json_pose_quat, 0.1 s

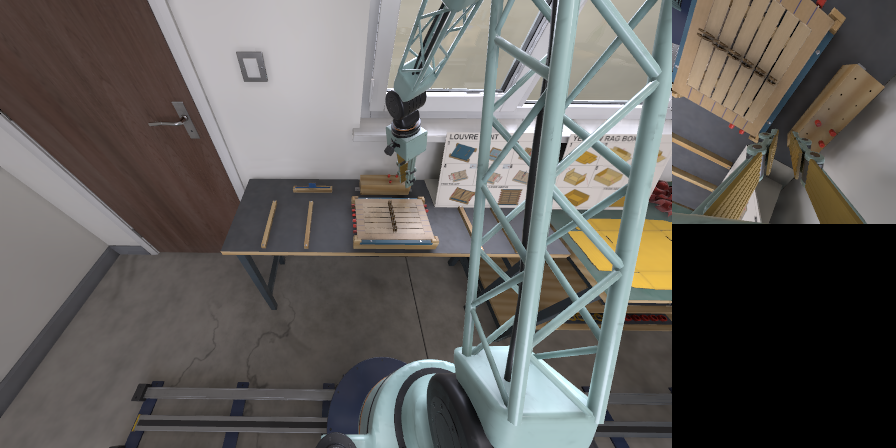R 783 -77 119, 12 -26 -96, 90 43 0, 24. Base. Head 0 50. Camera 57 210 707, 64 0 -77, 0 -100 0
{"arm": {"position": [0.783, -0.077, 0.119], "rotation": [0.123, 0.527, 0.837, -0.080], "gripper": 0.024}, "base": [0.000, 0.000, 0.000], "head": [0.000, 0.877]}

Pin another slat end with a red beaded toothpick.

{"arm": {"position": [0.797, -0.062, 0.122], "rotation": [0.190, 0.491, 0.843, -0.106]}}
